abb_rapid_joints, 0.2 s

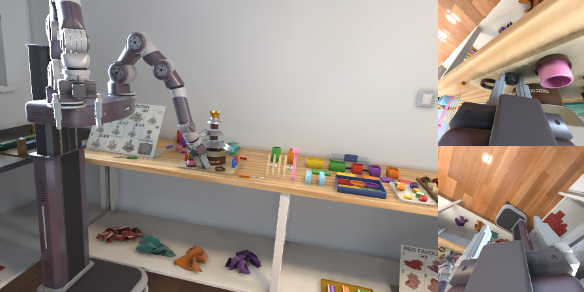R joints 46 -8 40 103 0 46 0, 277 -409 1136, 0 0 -100, -71 -70 0, 94. L joints 3 32 87 43 75 -20 144, 452 286 831, 34 35 -87, -71 71 1, 27. Torso joints 828. Base. Camera 896 -1207 1337, -24 94 -25, 96 26 6
T_ROB_R: MoveAbsJ [45.6,-7.9,39.7,102.7,0.3,45.6,-0.2], vmax, fine, tool0;
T_ROB_R: g_MoveTo 94.0;
T_ROB_L: MoveAbsJ [3.5,32.5,87.4,43.4,74.5,-20.0,144.0], vmax, fine, tool0;
T_ROB_L: g_MoveTo 26.8;
Set_torso [827.8];
Set_base [0.0,0.0,0.0];

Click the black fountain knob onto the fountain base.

T_ROB_R: MoveAbsJ [45.5,-7.9,39.7,102.7,0.2,45.7,-0.1], vmax, fine, tool0;
T_ROB_L: MoveAbsJ [3.5,33.9,87.1,42.4,74.3,-20.0,144.1], vmax, fine, tool0;
T_ROB_L: g_MoveTo 0.2;
Set_base [0.0,-0.1,0.0];
